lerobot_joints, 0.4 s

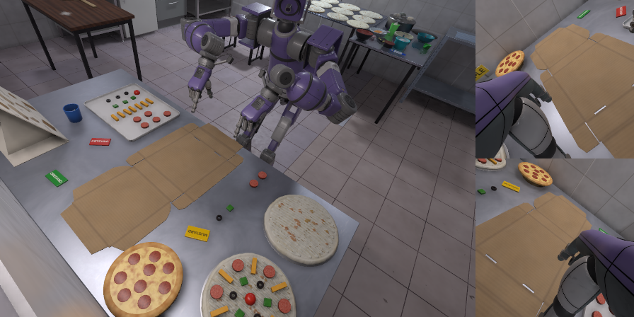R joints 116 32 -78 100 62 -81 62, 573 -47 167, -7 5 -100, 99 12 -6, 72, tips 15 -12 123, 15 106 124, 6 44 74, -10 41 66. L joints 96 47 -51 105 61 -88 40, 565 179 170, -7 -6 -100, -99 14 6, 72, tips 15 12 123, 15 -106 124, 6 -43 74, -10 -40 66. Torso joints 406. Base. Camera 1192 542 759, -59 -36 -72, -62 77 12
{"right_j1.pos": 115.8, "right_j2.pos": 32.3, "right_j3.pos": -78.1, "right_j4.pos": 100.2, "right_j5.pos": 62.3, "right_j6.pos": -81.4, "right_j7.pos": 61.6, "right_grip.pos": 75, "right_thumb_x.pos": 15.1, "right_thumb_y.pos": -12.3, "right_thumb_z.pos": 123.0, "right_index_x.pos": 15.4, "right_index_y.pos": 105.5, "right_index_z.pos": 123.8, "right_middle_x.pos": 6.3, "right_middle_y.pos": 43.6, "right_middle_z.pos": 74.2, "right_ring_x.pos": -10.0, "right_ring_y.pos": 40.5, "right_ring_z.pos": 66.2, "left_j1.pos": 96.3, "left_j2.pos": 47.0, "left_j3.pos": -50.7, "left_j4.pos": 105.2, "left_j5.pos": 61.0, "left_j6.pos": -87.6, "left_j7.pos": 39.9, "left_grip.pos": 75, "left_thumb_x.pos": 15.2, "left_thumb_y.pos": 12.3, "left_thumb_z.pos": 123.0, "left_index_x.pos": 15.4, "left_index_y.pos": -105.6, "left_index_z.pos": 123.8, "left_middle_x.pos": 6.3, "left_middle_y.pos": -43.5, "left_middle_z.pos": 74.2, "left_ring_x.pos": -10.0, "left_ring_y.pos": -40.0, "left_ring_z.pos": 66.4, "t1.pos": 406.1, "forward.pos": 0.0, "left.pos": 0.0, "turn_left.pos": 0.0}

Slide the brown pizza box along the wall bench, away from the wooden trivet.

{"right_j1.pos": 108.5, "right_j2.pos": 28.6, "right_j3.pos": -80.7, "right_j4.pos": 85.5, "right_j5.pos": 59.9, "right_j6.pos": -68.4, "right_j7.pos": 51.4, "right_grip.pos": 75, "right_thumb_x.pos": 14.9, "right_thumb_y.pos": -12.0, "right_thumb_z.pos": 123.1, "right_index_x.pos": 15.6, "right_index_y.pos": 105.6, "right_index_z.pos": 124.2, "right_middle_x.pos": 6.1, "right_middle_y.pos": 43.8, "right_middle_z.pos": 73.9, "right_ring_x.pos": -9.9, "right_ring_y.pos": 39.9, "right_ring_z.pos": 66.7, "left_j1.pos": 93.0, "left_j2.pos": 33.8, "left_j3.pos": -56.0, "left_j4.pos": 87.3, "left_j5.pos": 54.3, "left_j6.pos": -77.2, "left_j7.pos": 33.5, "left_grip.pos": 74, "left_thumb_x.pos": 15.0, "left_thumb_y.pos": 12.0, "left_thumb_z.pos": 123.1, "left_index_x.pos": 15.3, "left_index_y.pos": -105.7, "left_index_z.pos": 123.9, "left_middle_x.pos": 6.3, "left_middle_y.pos": -43.5, "left_middle_z.pos": 74.1, "left_ring_x.pos": -9.9, "left_ring_y.pos": -39.7, "left_ring_z.pos": 66.3, "t1.pos": 407.7, "forward.pos": -0.1, "left.pos": 0.2, "turn_left.pos": 0.0}
